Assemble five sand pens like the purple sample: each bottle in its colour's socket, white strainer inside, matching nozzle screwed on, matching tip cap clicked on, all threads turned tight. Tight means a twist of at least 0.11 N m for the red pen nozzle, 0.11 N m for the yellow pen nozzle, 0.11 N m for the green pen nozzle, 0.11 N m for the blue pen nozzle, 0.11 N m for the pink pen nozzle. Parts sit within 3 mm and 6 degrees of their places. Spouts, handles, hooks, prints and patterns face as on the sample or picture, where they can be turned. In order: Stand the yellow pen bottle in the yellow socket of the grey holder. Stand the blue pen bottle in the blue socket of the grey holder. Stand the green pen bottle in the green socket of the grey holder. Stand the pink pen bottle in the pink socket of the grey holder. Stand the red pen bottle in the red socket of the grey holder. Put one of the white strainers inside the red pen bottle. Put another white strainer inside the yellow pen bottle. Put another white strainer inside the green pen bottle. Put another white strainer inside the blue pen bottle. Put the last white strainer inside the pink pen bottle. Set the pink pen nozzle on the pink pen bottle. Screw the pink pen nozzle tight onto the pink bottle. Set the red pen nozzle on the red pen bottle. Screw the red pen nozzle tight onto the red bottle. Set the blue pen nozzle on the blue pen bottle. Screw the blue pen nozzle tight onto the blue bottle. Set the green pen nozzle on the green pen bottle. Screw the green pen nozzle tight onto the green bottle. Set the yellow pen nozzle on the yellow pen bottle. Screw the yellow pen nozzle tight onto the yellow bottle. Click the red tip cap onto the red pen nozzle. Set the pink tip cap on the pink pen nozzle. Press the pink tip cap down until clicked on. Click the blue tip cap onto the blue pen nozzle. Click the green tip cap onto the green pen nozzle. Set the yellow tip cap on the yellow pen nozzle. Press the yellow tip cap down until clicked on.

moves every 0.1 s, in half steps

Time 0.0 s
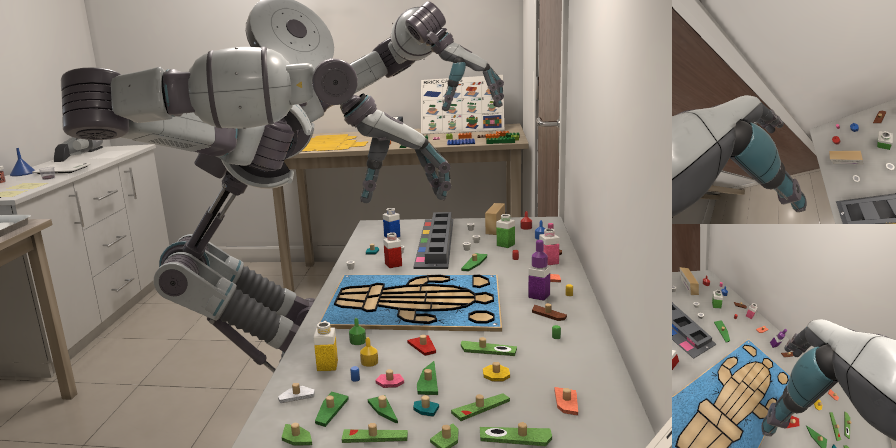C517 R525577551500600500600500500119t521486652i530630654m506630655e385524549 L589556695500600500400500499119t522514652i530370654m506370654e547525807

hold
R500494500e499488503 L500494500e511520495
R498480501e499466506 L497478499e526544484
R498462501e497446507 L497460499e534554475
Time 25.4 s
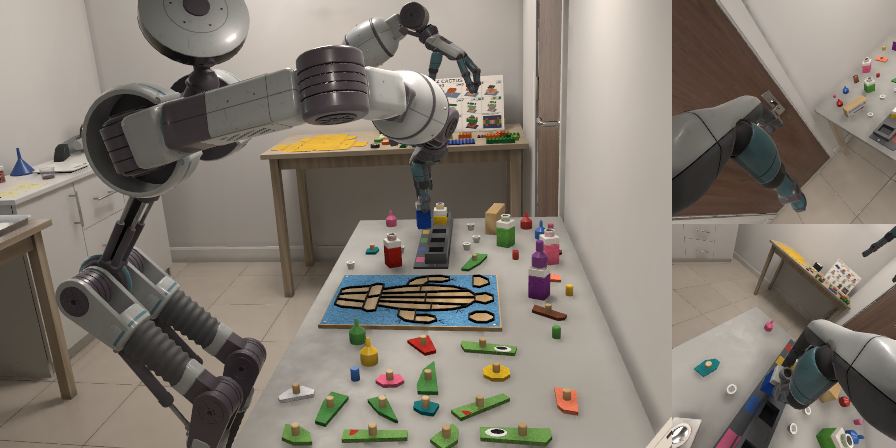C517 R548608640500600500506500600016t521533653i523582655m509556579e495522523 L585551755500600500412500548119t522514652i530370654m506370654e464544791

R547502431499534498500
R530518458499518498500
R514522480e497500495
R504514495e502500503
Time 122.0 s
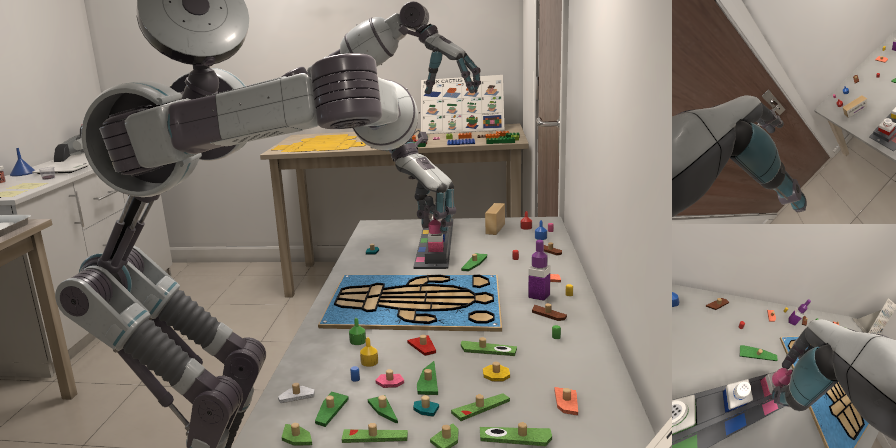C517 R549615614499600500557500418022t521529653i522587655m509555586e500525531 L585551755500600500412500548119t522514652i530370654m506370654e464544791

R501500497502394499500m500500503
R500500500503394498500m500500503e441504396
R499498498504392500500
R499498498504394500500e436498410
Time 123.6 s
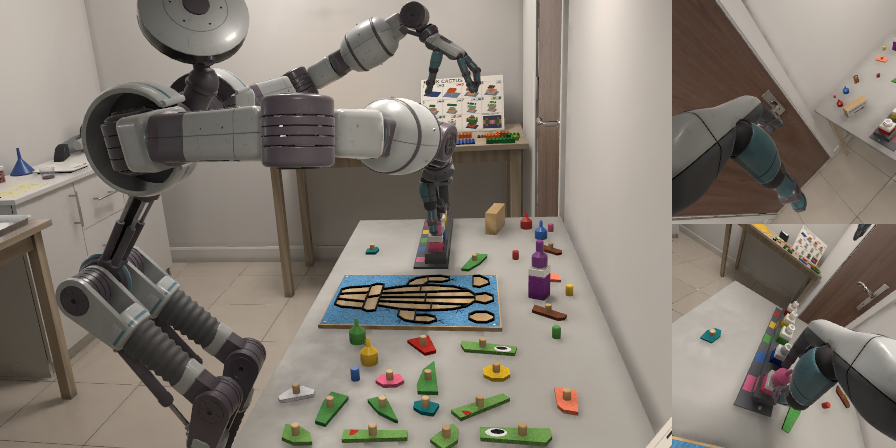C517 R550615614500600500527500596020t521530653i523587655m509554593e480538499 L585551755500600500412500548119t522514652i530370654m506370654e464544791

R501502502500424500500
R501502502500412500500e543550551
R501500502498404501500
R502498503498428501500
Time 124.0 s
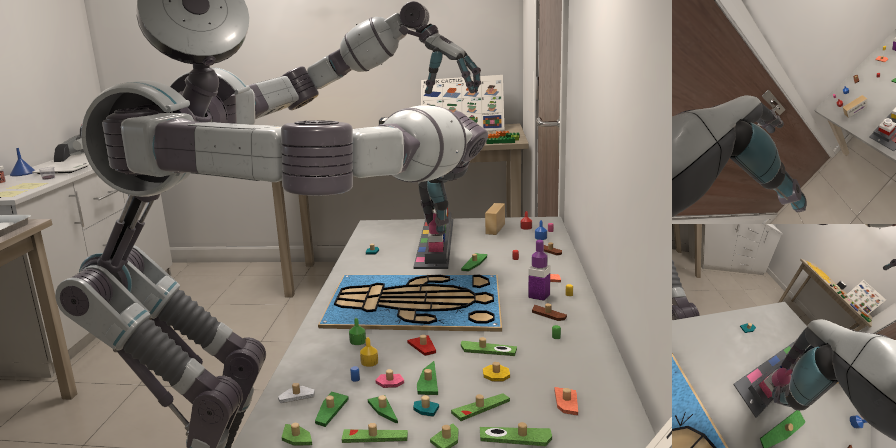C517 R549615614500600501469499595020t521530653i523586655m509554593e488549507 L585551755500600500412500548119t522514652i530370654m506370654e464544791

R500500504498466501500
hold
hold
hold
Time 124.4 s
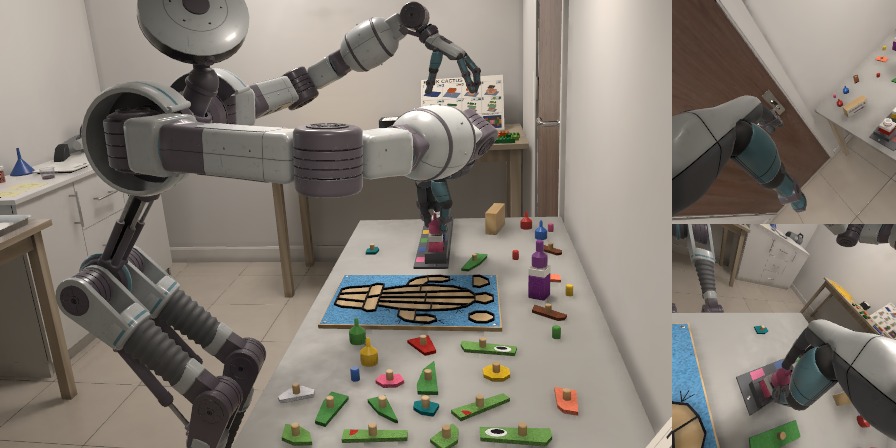C517 R549615615500600501455499589020t521530653i523586655m509554593e491551511 L585551755500600500412500548119t522514652i530370654m506370654e464544791

Rt500503500i500497500
R503502501500504500500t500505500i500494500
R502500499t500505500
R499500498t500504500i501494500
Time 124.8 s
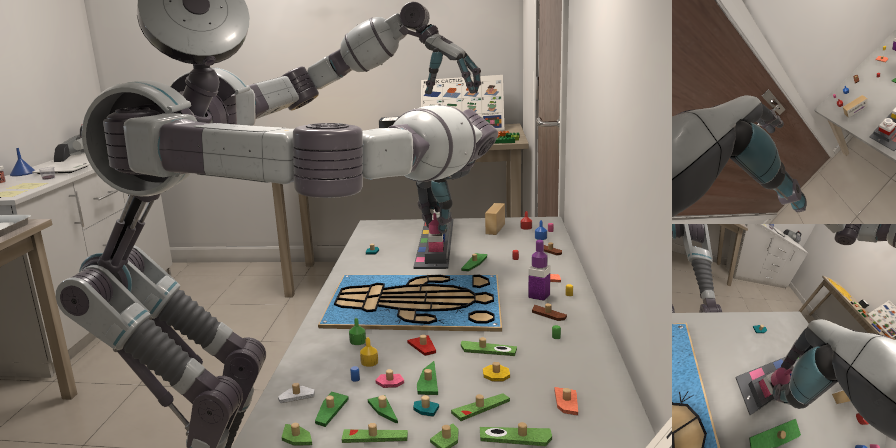C517 R550615615500600501457499590014t521533653i523582655m509554593e490551511 L585551755500600500412500548119t522514652i530370654m506370654e464544791

R499500498498512501500t500501499i500497499
R500502500498542501500t501511497i502488496m500500497
R499502498500568500500t502519495i503481494m500499496
R498500497502582499500t503524493i504478493
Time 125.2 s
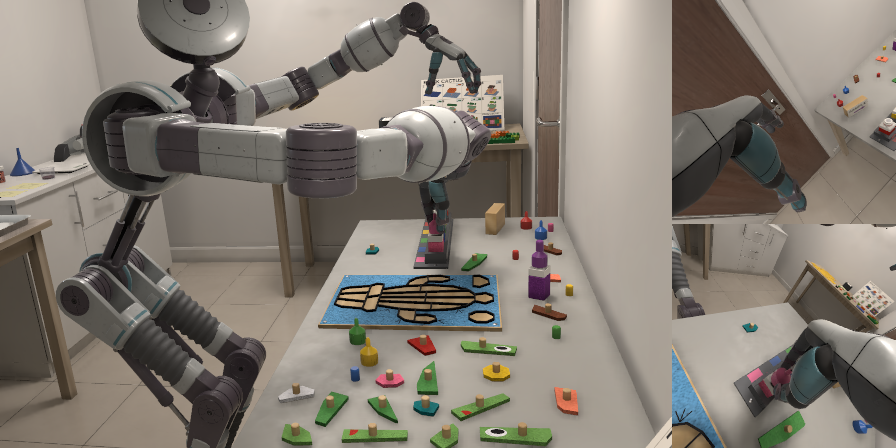C517 R550615615499600499480501598011t521535653i523579654m509554591e487550506 L585551755500600500412500548119t522514652i530370654m506370654e464544791

R498500497502584499500t503526492i504476492m500500496
R499500498500582500500t504528490i504473490m500500496
R499502498500582500500i504473490m500500496
R499502498501582497500t505528491m500500496
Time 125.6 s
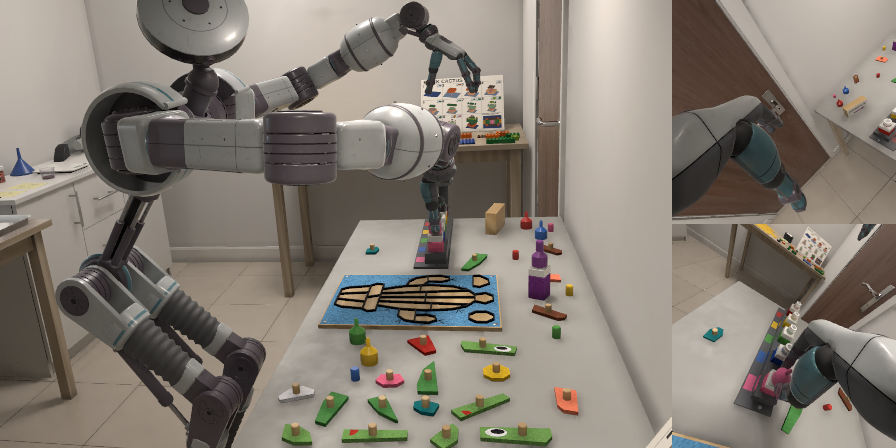C517 R550615614499600499536501593010t520536652i523579654m509553586e480541498 L585551755500600500412500548119t522514652i530370654m506370654e464544791

R496502498501580497500m500500496
R496502498499582498500
R497502499500584500500t506528491m500500497
R500502500500586500500
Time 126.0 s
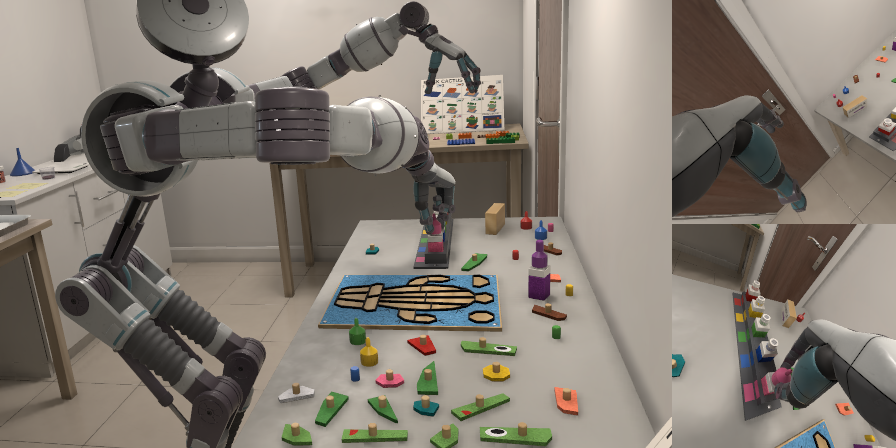C517 R549615614499600500580501559010t520536653i523579654m509553582e479535497 L585551755500600500412500548119t522514652i530370654m506370654e464544791

R500502500499586498500m500501498
R498502501499578498500
R498502501499564498500m500502498
R498504501497554499500
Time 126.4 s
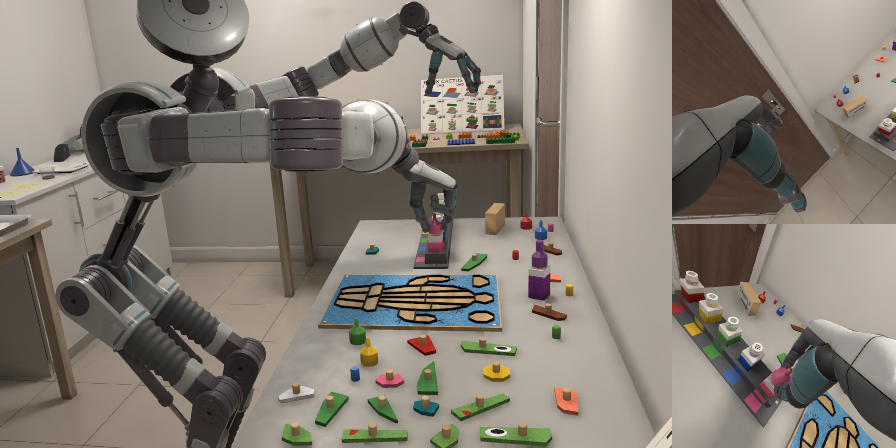C517 R549615614499600501599500511011t521536653i523579654m509555579e484539502 L585551755500600500412500548119t522514652i530370654m506370654e464544791

R498502501497548499500
R499502503497546499500
R499504503498546501500
R498504501498546501500
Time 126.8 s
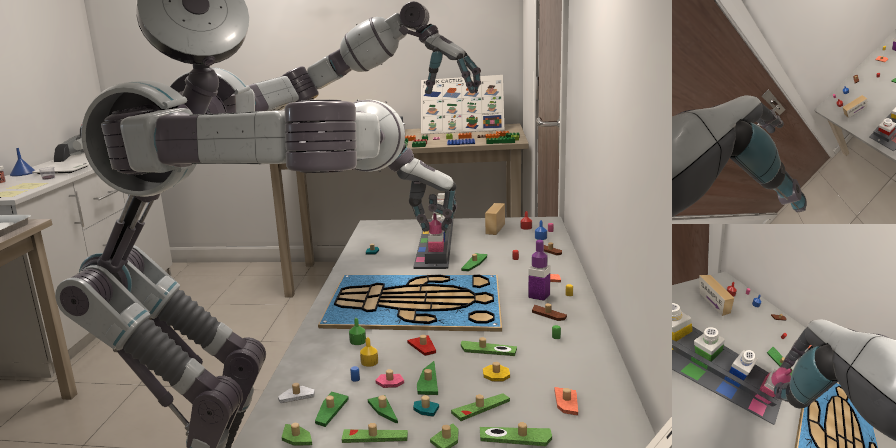C517 R549615614500600501598500478011t521536653i523579654m509556578e489541509 L585551755500600500412500548119t522514652i530370654m506370654e464544791

R500504500498548501500
R500502500497548502500
R501502502497546502500
R499504503498546501500
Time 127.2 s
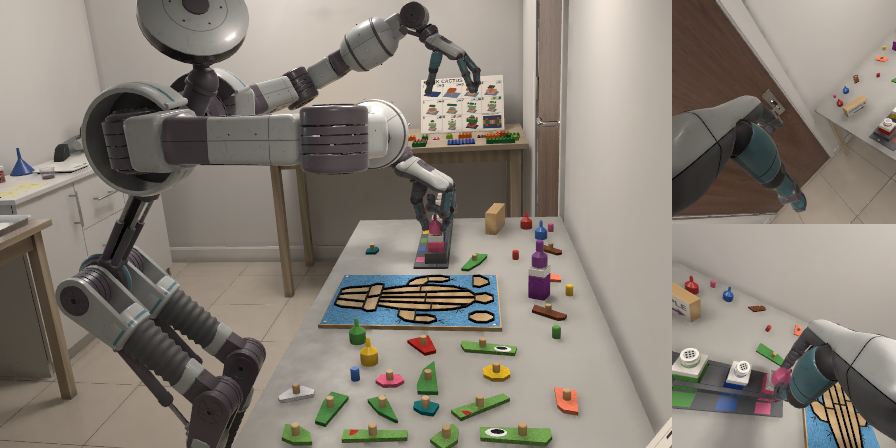C517 R549615614500600501586501449011t521536653i523579654m509556578e495544517 L585551755500600500412500548119t522514652i530370654m506370654e464544791

R498504501498546501500
R498504501498548501500
R501502502498546501500
R501502502498546501500
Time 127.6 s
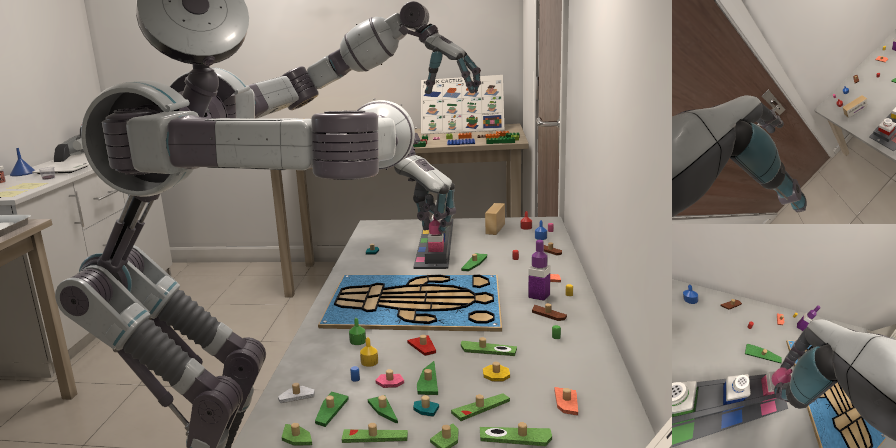C517 R549615614500600501565501424011t520536653i523579654m509556578e499548525 L585551755500600500412500548119t522514652i530370654m506370654e464544791

R501502502498546501500t508528490
R498504501498548501500
R499504503498548501500
R499504503498542501500
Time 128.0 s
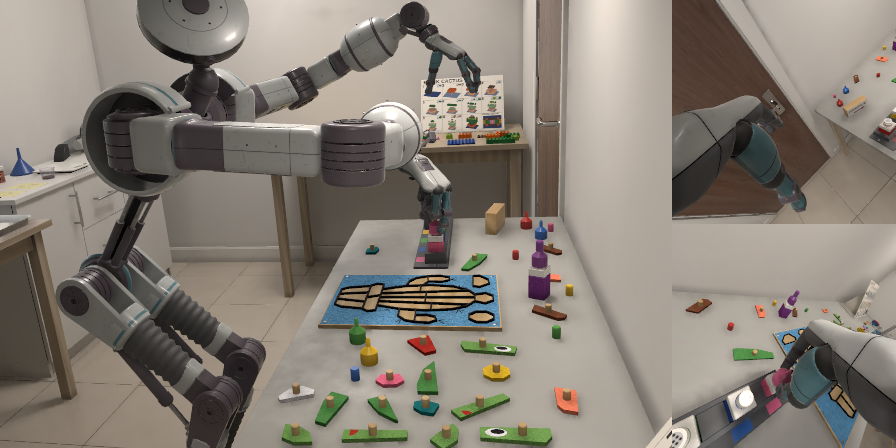C517 R549616614500600501538501408010t517537652i524579654m509556578e502552532 L585551755500600500412500548119t522514652i530370654m506370654e464544791

R501502502498532501500
R498502501499522503500t512528491
R500500500500496500500
Rt514528491
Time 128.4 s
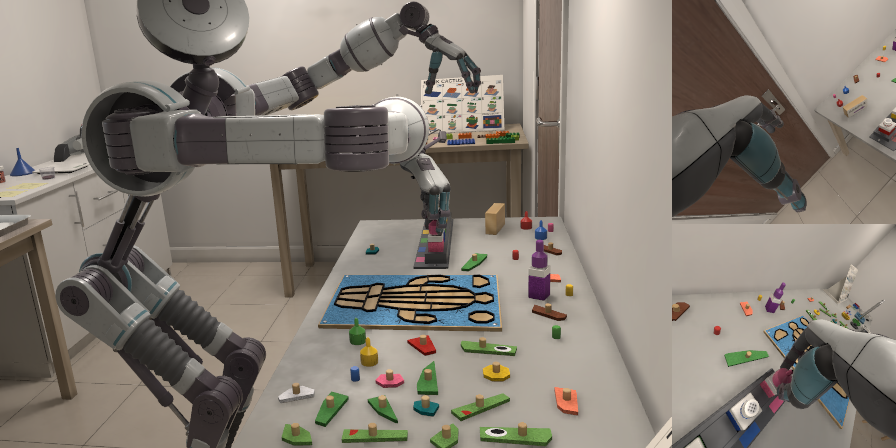C517 R549615614500600500524500403010t516537652i524579654m509556578e503546535 L585551755500600500412500548119t522514652i530370654m506370654e464544791

hold
hold
Rt514528491i504474491
Re499522498
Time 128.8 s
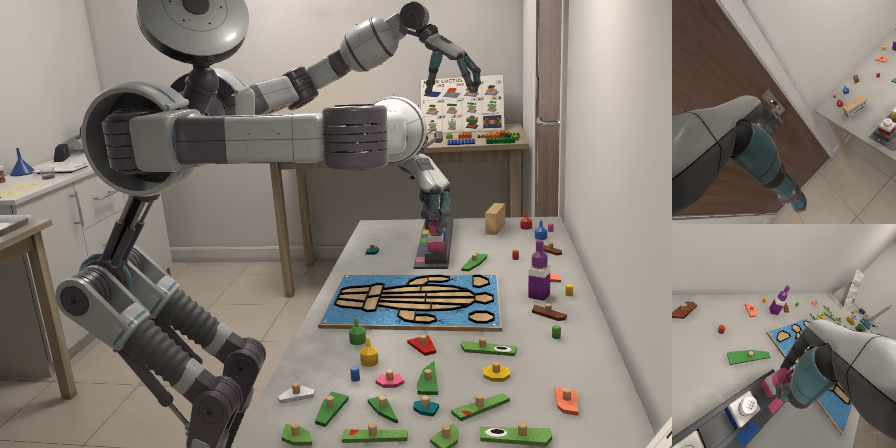C517 R549615614501600500530500405010t517537652i524579654m509556578e503546535 L585551755500600500412500548119t522514652i530370654m506370654e464544791

Li499500500m500508500
Li496500500m500539493
Li493500499m501567467
Rt515529490i504475491 Li493500499m502562446
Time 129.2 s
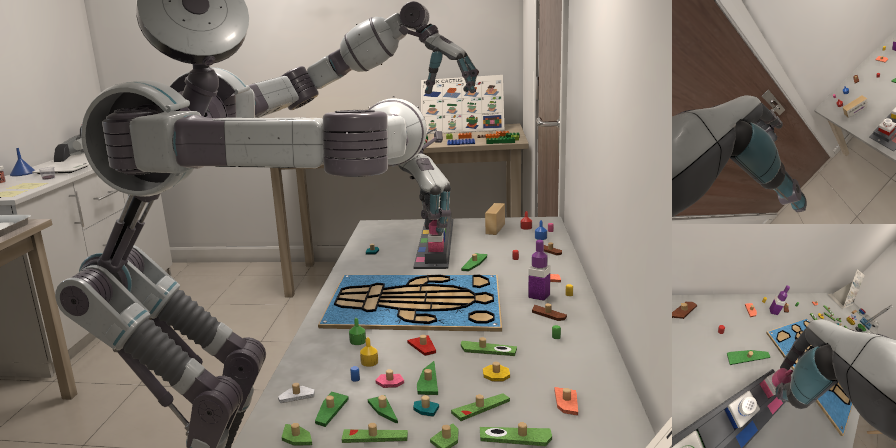C517 R549615614501600500530500405011t518536652i524578654m509556578e503549534 L585551755500600500412500548102t522514652i526371653m508411645e464544791

Li497500500m500534453
Li497499499m500510476
Li499500500m501503491
Lm501501493
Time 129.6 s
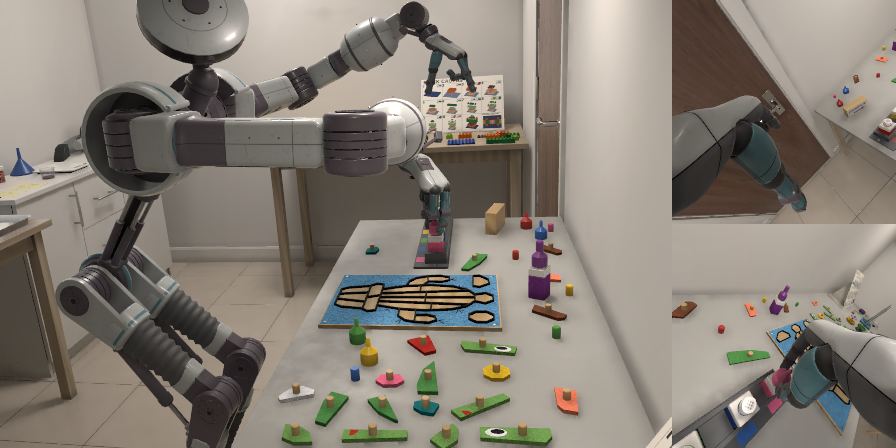C517 R549615614501600500530500405011t518536652i525578654m509556578e503549534 L585551755500600500412500548085t522514652i522371653m508446599e464544791

hold
hold
Rt516529490
Rt512522493i502481493 Lt500498501i500501501
R501502502500504500500t504508498i500493498e501492502 Lt500495501i500505501
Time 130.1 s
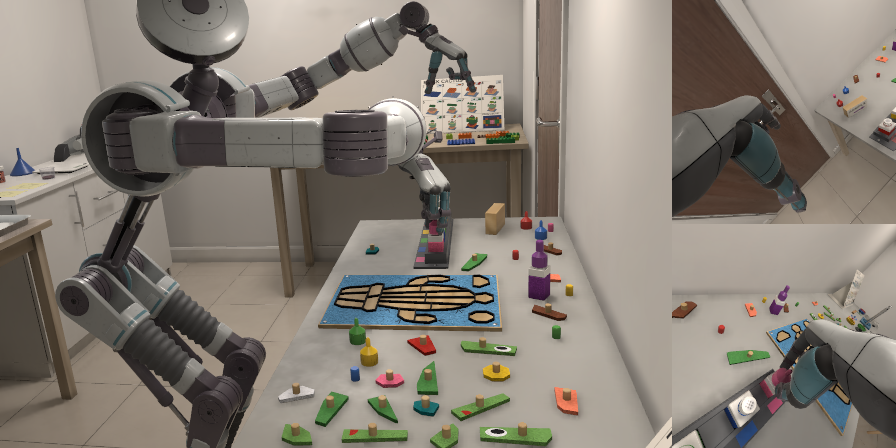C517 R549615614501600500530500405011t519536652i525579654m509556578e503549534 L585551755500600500412500548085t522514652i522371653m509446593e464544791

R503502501500506500500t499500500i500501500e502482503 Lt500492502i500508502
Rt500499500e502486503 Lt500490501i500509501
Ri500501500 Lt499489500i499507499
R500500500t501499500 Lt500492500i499505498
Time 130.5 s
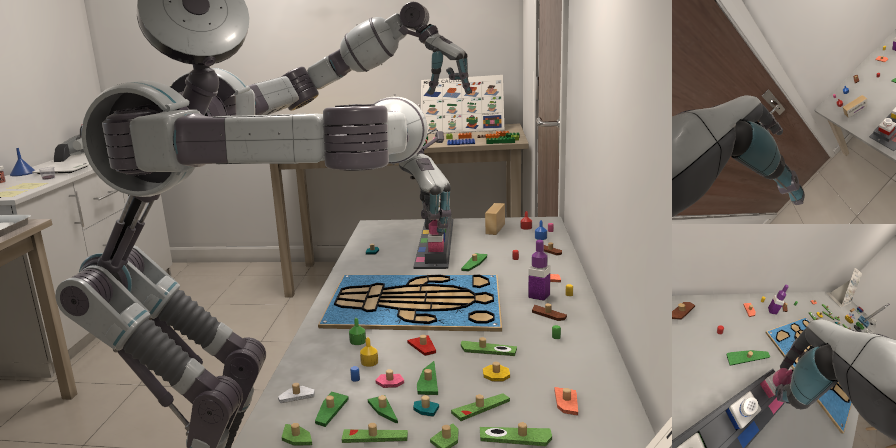C517 R549616614501600500528500404014t517534652i525581655m509556578e503546535 L585551755500600500412500548067t521503655i522385657m509446593e464544791

R500496500t501497500i500502500 L501498497
R500476500t502493500i499507500m500499504e500454504 L501488494t500497498i500504499
R500450496500496500500t503492500i498509500m500499507e494404499 L504480488t500494499i500506500
R497426476500494500500t503495501i498506500m500500507e484370486 L511496468500498500500t500491500i500509500
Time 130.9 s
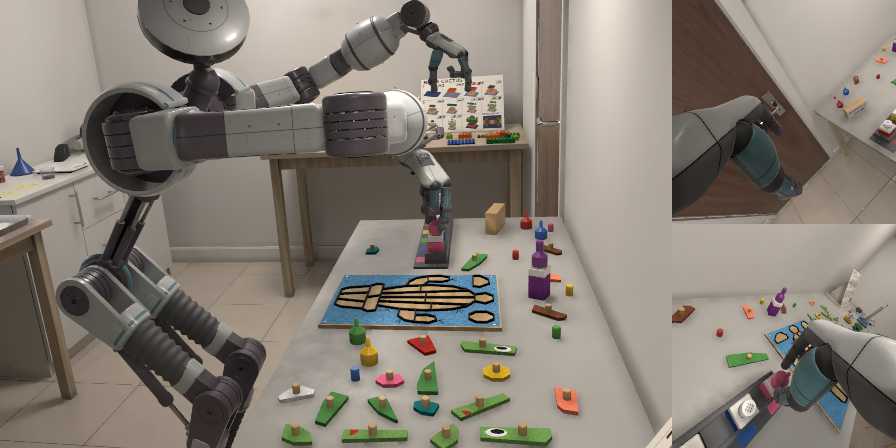C517 R549613614501600500528500404020t519530653i524585655m509555581e503538536 L585550754500600500412500548058t522497653i521390655m509446593e465543791

R492422449501494502500m499500508e467392457 L519524444500496500500t500490500i500510500
R490432415501488502500m499500507e449426421 L530554416500488500500t500489500i500511500
R489450387501478502500m500499506e433458391 L536568403500480500500t500489500i501511500
R485474368500468500500m500500503e416478371 L537582395500476500500t500490500i500506500
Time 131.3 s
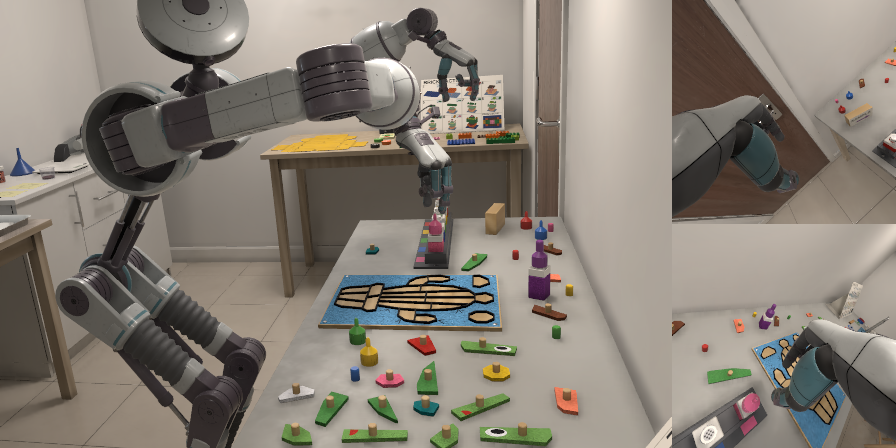C517 R547598599501600501537500407026t521526653i523589655m508554591e494521522 L591558740499600500409500541037t522483653i522405655m509446593e470546788

R484482367500460500500e401488361 L537578395502472499500t500490500i500505500
R482492368500454500500m500500501e386498361 L534582399500470500500t500500499i500503500
R482492368500452500500e373504367 L536580398499470498500t501492499i502514498m500500497
R484498367500452500500e363514373 L535584401499470498500t500501500i500502500m500499500
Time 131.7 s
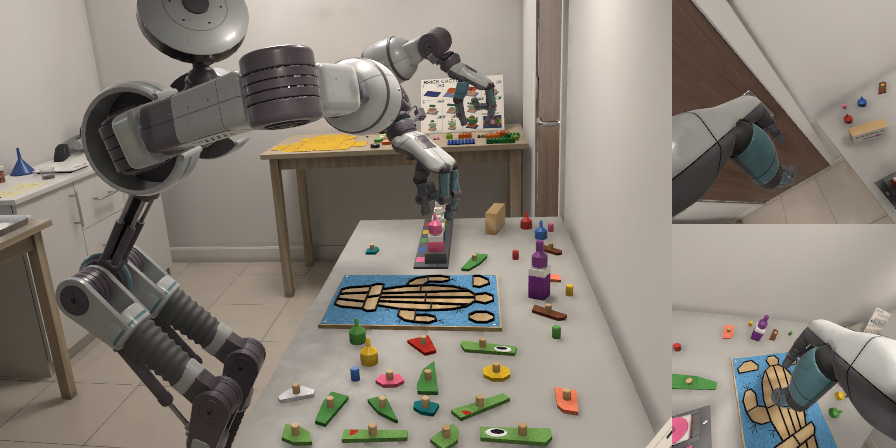C517 R544595573500600501563500422025t521526654i523589655m509554593e472520494 L598574719499600500403499522027t522476653i522412654m509446592e479549783

R485496368500452500500e352518382 L537580400501470497500t500500501i500501500
R484496367500454500500e350524397 L537580400502470499500t499500501i499495501m500500502
R482498368500454500500e345534408 L536584398500472500500
R486492366502452499500e341536421 L536578398500470500500t500498500
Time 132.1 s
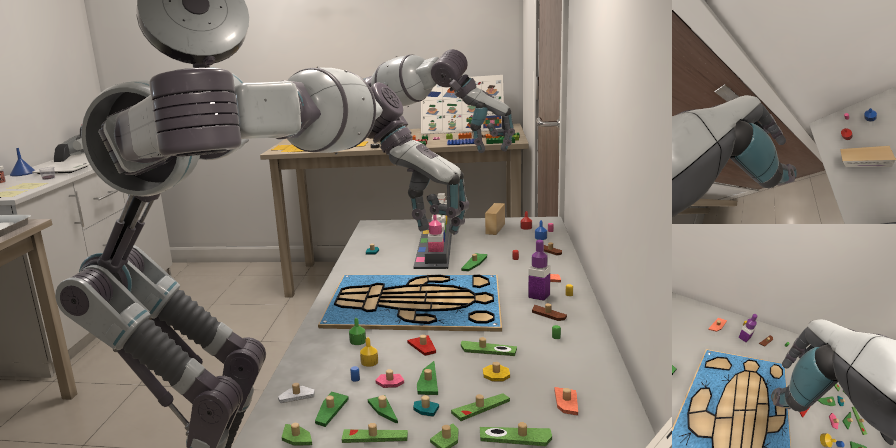C517 R541594546499600500585501447025t521526654i523589655m509554593e443524473 L606590699500600500400500502025t521474654i522411655m509446593e492555773

R484498367502452499500e345540435 L536584398502470499500
R486496366502452499500e357540451 L537584400502470499500
R486496366502452499500e370536465 L536584403502472499500
R486496366502452499500 L535582408500476500500
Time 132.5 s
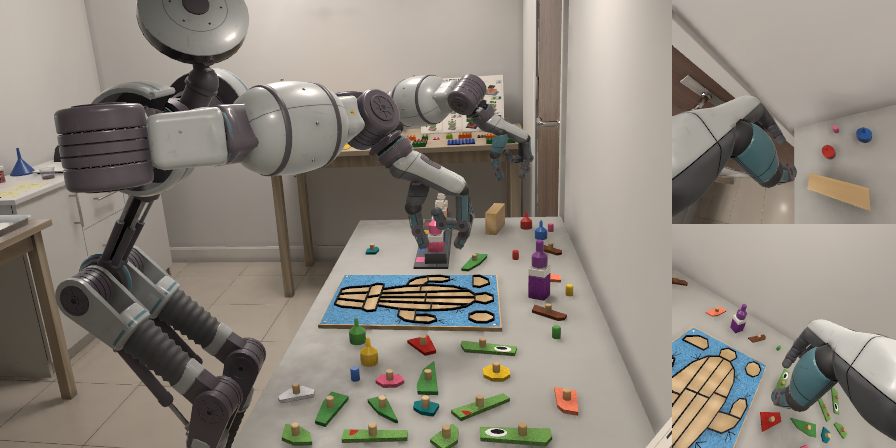C517 R538594519499600500598501478025t521526654i523589655m509554593e415532462 L613607679499600500402499482025t521473653i522411655m509446593e506563757

R486496366502454499500 L530576416502482499500
R484496367500454500500 L522566440
R486494366499452498500 L511550465
R484496367499452498500e464512499 L505528490499500498500
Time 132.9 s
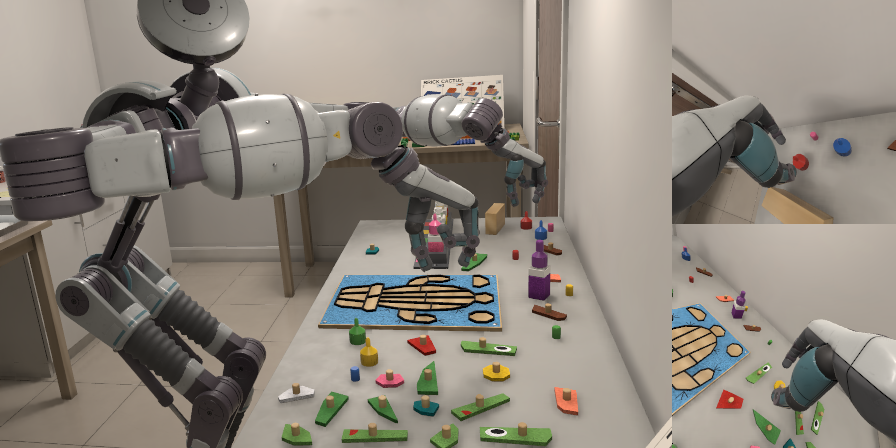C517 R535593492499600500599501511025t521526654i523589655m509554593e399538460 L618620666499600501404500474025t521474653i522411655m509446593e513569745

R485494368499452498500e483504499
R485494368500452500500e503500501
R484498367500452500500
R486498366500454500500
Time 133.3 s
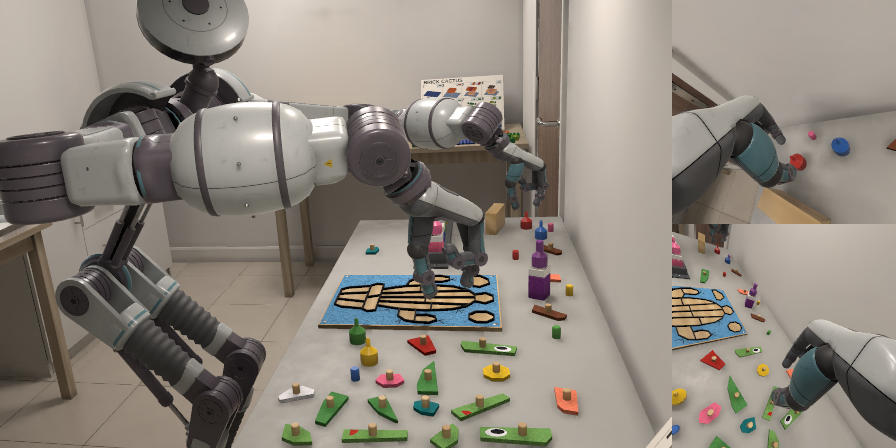C517 R532592465500600501591500542025t521526654i523589655m509554593e398539459 L618621666500600500403500474025t521474653i522411655m509446593e513570745

R488496369498460501500
R487496376498470501500e554494504
R488498385498480501500e555490506
R490500407498488501500
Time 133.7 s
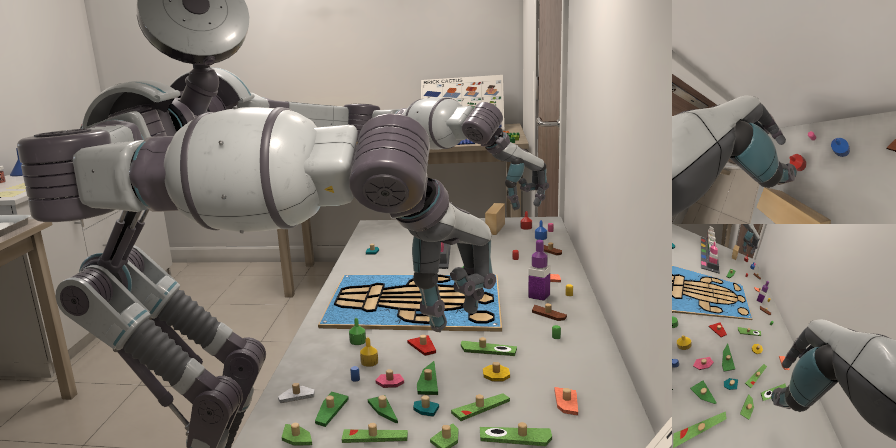C517 R529591440501600502579499561025t521526654i523589655m509554593e407538460 L618621666500600500403500474025t521474653i522411655m509446593e513570745

R493502436
R498500466497498502500
hold
hold
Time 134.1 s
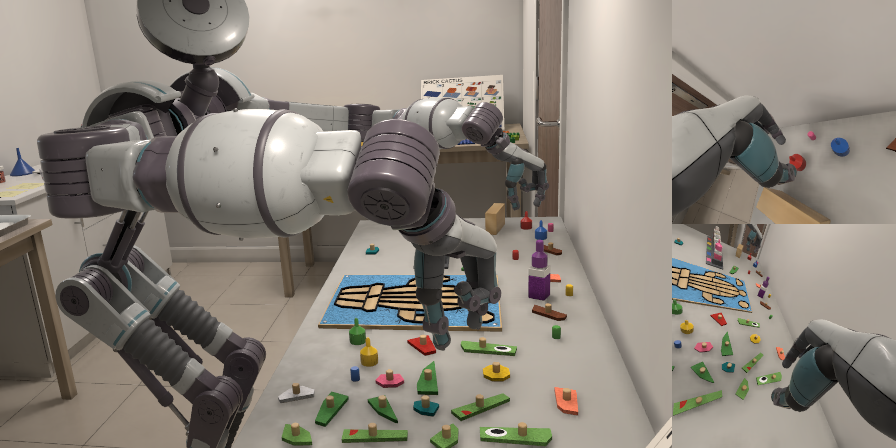C517 R528591431500600501577499563025t521526654i523589655m509554593e412538461 L618621666500600500403500474025t521474653i522411655m509446593e513570745

hold
hold
L498516501
L498532501
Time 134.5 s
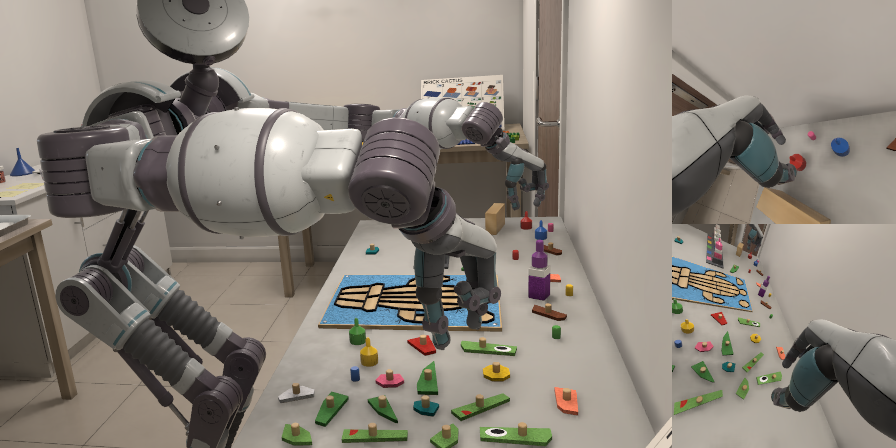C517 R528591431500600500577500563025t521526654i523589655m509554593e412538461 L618622666500600500403500474025t521474653i522411655m509446593e513570745

L497544502e499512498
L498544501e499510498
L500540500
L500534500
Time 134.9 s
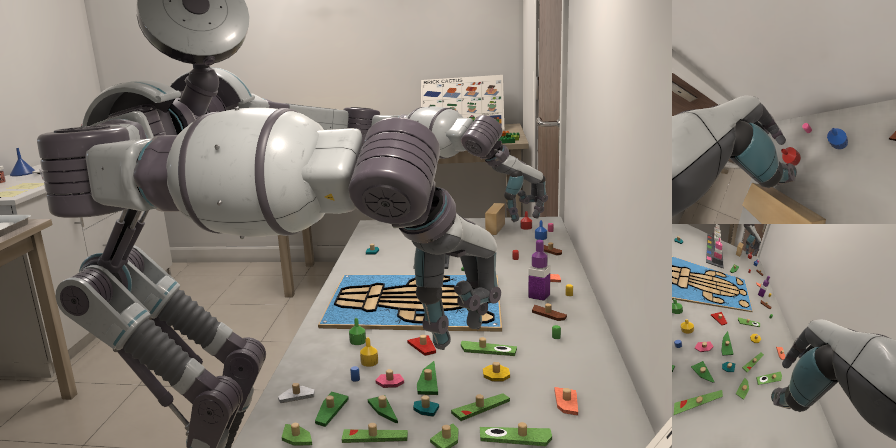C517 R528591431500600500577500563025t521526654i523589655m509554593e412538461 L617630666500600500403500474025t521474653i522411655m509446593e513573745

L500520500
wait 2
L500500500
hold
Lt500496500i500504500
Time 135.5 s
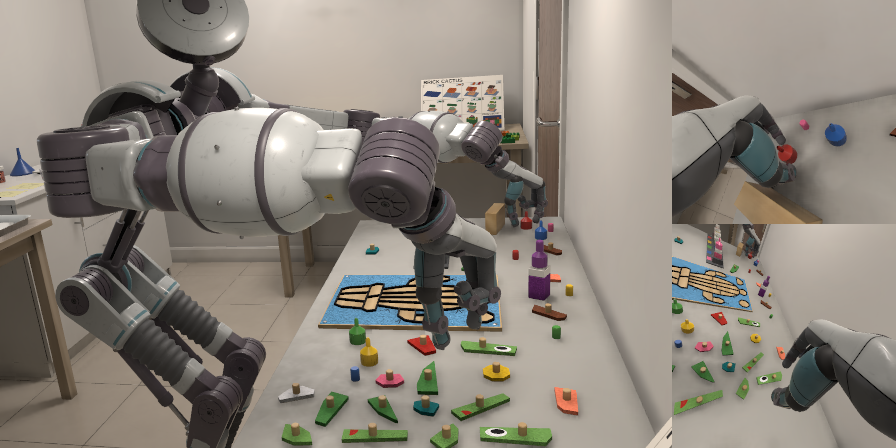C517 R528591431500600500577500563025t521526654i523589655m509554593e411538461 L617633666500600500403500474025t521474653i522411655m509446593e512574744

L500502500t500492500i501507500
Lt500490500i501510500
L500502500t500495500i501505500
Lt500496500i501505500
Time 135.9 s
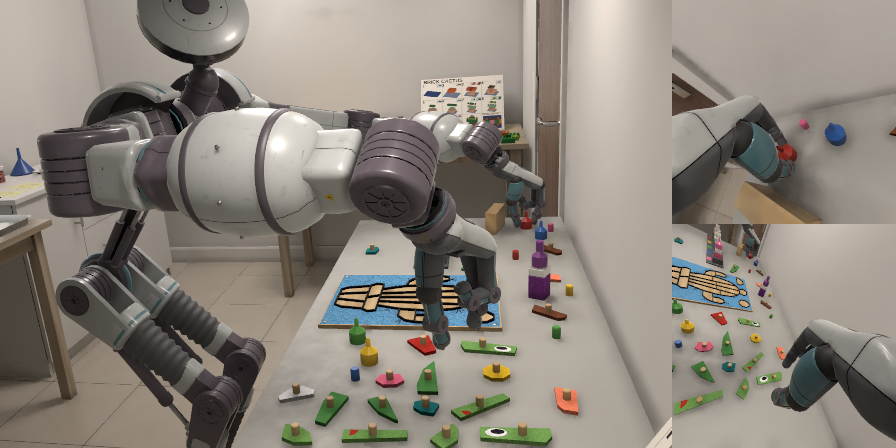C517 R528591431500600500577500563025t521526654i523589655m509554593e411538461 L617634666500600500403500474013t521466654i523418655m509446593e512574744

Lt501491497i502510497m500500498
Lt502479493i503521493m500501496
Lt503470489i505529489
Lt503471490m500500496
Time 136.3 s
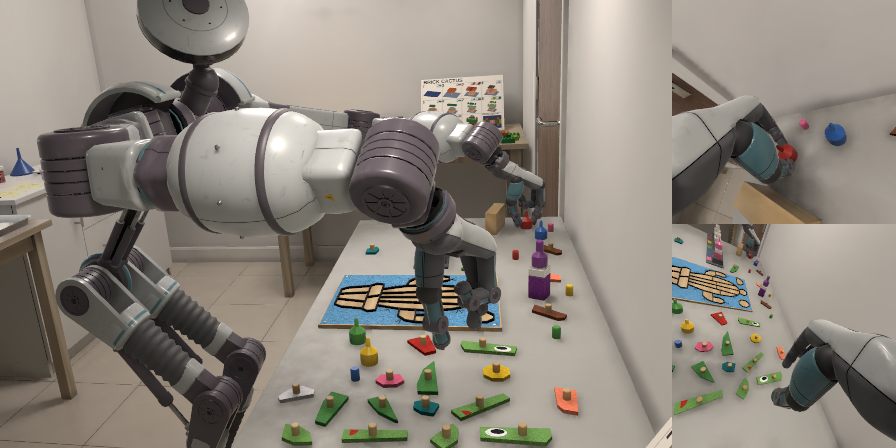C517 R528591431500600500577500563025t521526654i523589655m509554593e411538461 L617634666500600500403500474010t521464653i524421654m509447590e512574744

Lm500500496
L500486500t504475492i503526490m500500496
L498462501t504482495i501520494m500500496
L492436502500498500500t504489497i499513496m500500496
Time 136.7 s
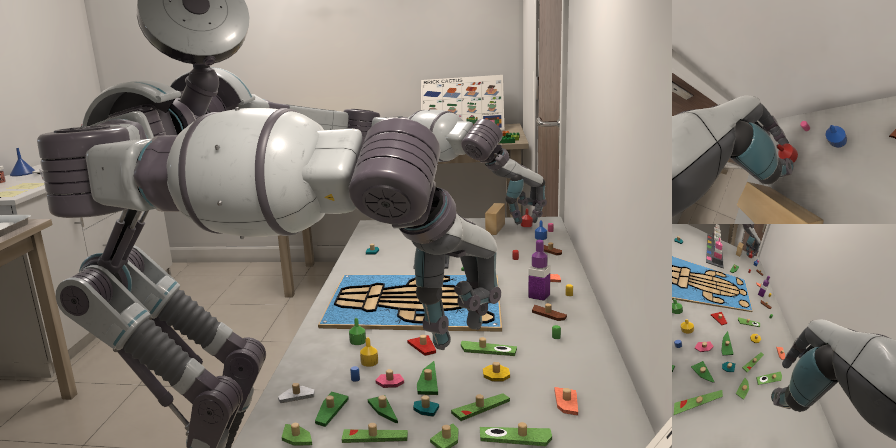C517 R528591431500600500577500563025t521526654i523589655m509554593e411538461 L617631666500600500403500474010t520463652i526421655m509446585e512574745

L483422506500496500500m500500496e499466514
L469420510500496500500m500500496e495464522
L457424517501494502500t502484496i502516495m500499497e487466532
L437440524501494502500t502481495i503518494e477476542
